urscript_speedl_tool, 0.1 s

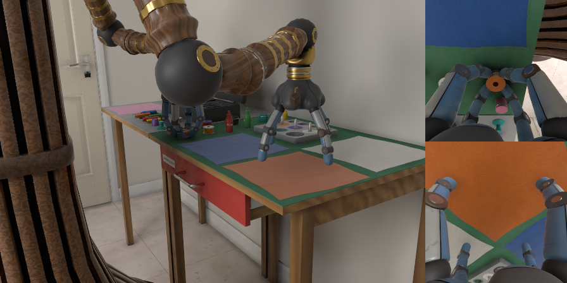R 211 275 936, 0 100 0, -49 0 87, 195, tips 0 -110 179, 109 0 179, 0 109 179, -109 0 179. L -109 292 1231, 0 100 0, -27 0 -96, 34, tips 0 26 178, 27 0 178, 0 -28 178, -27 0 178. Base. Camera 1134, -1 26 97, 100 3 0

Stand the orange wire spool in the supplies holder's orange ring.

speedl(in_tool([0.000, 0.000, 0.000, 0.00, 0.00, 0.00]), a=5) # right
rq_move(0) # right
set_thumb([0.000, 0.000, 0.000]) # right
set_index([0.000, 0.000, 0.000]) # right
set_middle([0.000, 0.000, 0.000]) # right
set_ring([0.000, 0.000, 0.000]) # right
speedl(in_tool([0.000, 0.000, 0.000, 0.00, 0.00, 0.00]), a=5) # left
rq_move(231) # left
set_thumb([0.000, 0.000, 0.000]) # left
set_index([0.000, 0.000, 0.000]) # left
set_middle([0.000, 0.000, 0.000]) # left
set_ring([0.000, 0.000, 0.000]) # left
set_base([0.000, 0.000, 0.00])
